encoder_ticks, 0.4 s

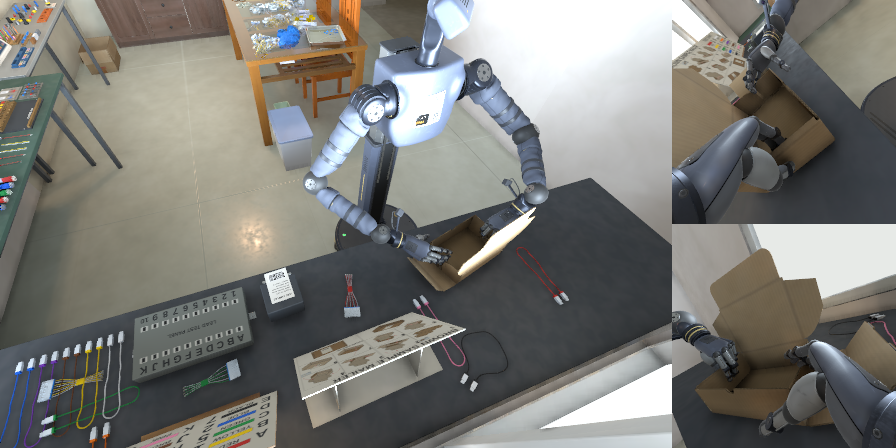R joints 0 41 -32 99 131 -19 -38, 462 -103 67, 7 91 -42, 96 5 27, 96, tips 15 -11 123, 21 104 125, 4 105 125, -12 104 122, -28 102 104. L joints 44 39 -59 89 87 -63 -56, 494 121 46, 0 -2 -100, -2 100 -2, 7, tips 17 -36 123, 23 -59 124, 6 -58 123, -10 -44 55, -22 -42 50. Torso joints 727. Base. Camera 848 -731 1012, -54 28 -80, 43 90 2
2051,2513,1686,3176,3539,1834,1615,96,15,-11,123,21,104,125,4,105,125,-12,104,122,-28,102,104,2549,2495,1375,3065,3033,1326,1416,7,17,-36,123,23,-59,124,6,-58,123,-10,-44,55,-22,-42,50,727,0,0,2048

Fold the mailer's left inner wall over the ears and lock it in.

2052,2513,1683,3172,3539,1835,1619,96,15,-10,124,21,104,125,4,104,126,-15,105,121,-28,104,102,2543,2494,1380,3054,3045,1328,1407,0,19,-61,112,21,-45,120,5,-48,119,-10,-43,56,-22,-42,50,727,0,0,2048
